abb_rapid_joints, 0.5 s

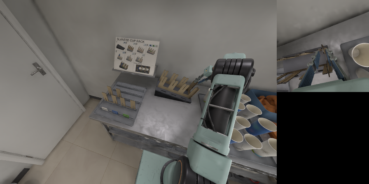R joints 9 56 -23 58 44 58 -39, 747 -164 1041, 38 19 -91, 1 -98 -21, 27. Torso joints 434. Base. Head 17 47. Camera -4 158 1571, 65 20 -73, 29 -96 0
MoveAbsJ [9.1,55.7,-22.5,57.8,44.4,57.8,-38.6], vmax, fine, tool0;
g_MoveTo 27.0;
Set_torso [434.5];
Set_base [0.0,0.0,0.0];
Set_head [17.0,46.9];

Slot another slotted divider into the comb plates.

MoveAbsJ [3.2,42.1,-19.8,75.4,41.7,55.0,-49.6], vmax, fine, tool0;
Set_base [-0.2,0.1,0.0];
